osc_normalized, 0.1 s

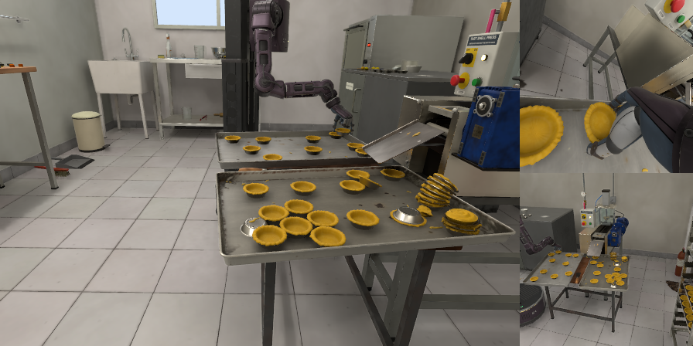R 458 -188 59, 0 0 -100, 98 -20 0, 43, tips 13 2 104, 12 77 106, 5 38 54, -8 34 49, -18 34 44. Base. Camera 561 -1525 359, -32 87 -37, 94 35 2

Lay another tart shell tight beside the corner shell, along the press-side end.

[-0.003, 0.027, -0.023, 0.002, 0.016, -0.082, 0.33, 0.000, 0.000, 0.000, 0.000, 0.000, 0.000, 0.000, 0.000, 0.000, 0.000, 0.000, 0.000, 0.000, 0.000, 0.000, 0.000, 0.000, 0.000]
